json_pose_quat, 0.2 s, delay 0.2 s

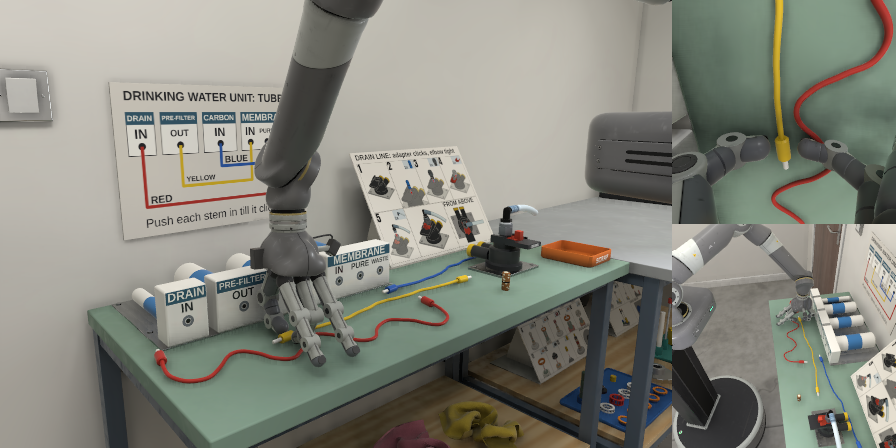R 484 403 7, -7 3 -100, -96 -28 6, 27, tips 0 -26 158, 30 124 158, 0 24 160, -30 123 158. Camera -271 606 356, 92 -34 -21, -35 -94 -1
{"arm": {"position": [0.484, 0.403, 0.007], "rotation": [0.008, 0.799, -0.600, -0.037], "gripper": 0.027, "thumb": [0.000, -0.026, 0.158], "index": [0.030, 0.124, 0.158], "middle": [0.000, 0.024, 0.160], "ring": [-0.030, 0.123, 0.158]}}

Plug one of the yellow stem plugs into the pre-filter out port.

{"arm": {"position": [0.484, 0.402, 0.005], "rotation": [0.011, 0.846, -0.532, -0.037], "thumb": [0.000, -0.027, 0.158], "index": [0.030, 0.125, 0.157], "ring": [-0.030, 0.125, 0.157]}}
